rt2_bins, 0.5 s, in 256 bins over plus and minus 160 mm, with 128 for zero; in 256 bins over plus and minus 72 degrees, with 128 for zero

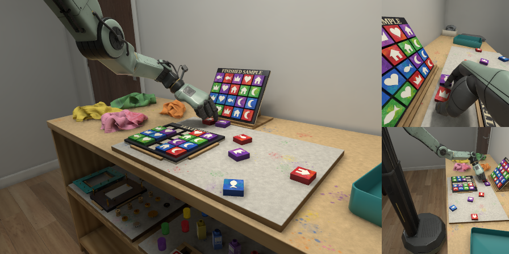R 738 87 51, 50 -5 -87, -10 -100 0, 33, tips 20 20 148, 19 92 150, 8 52 90, -13 48 79. Base. Camera -26 -542 348, 68 65 -33, 68 -73 -5

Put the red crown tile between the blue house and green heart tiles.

0 127 130 122 128 128 128 181 128 128 128 128 128 128 128 128 128 128 128 128 128 128 128
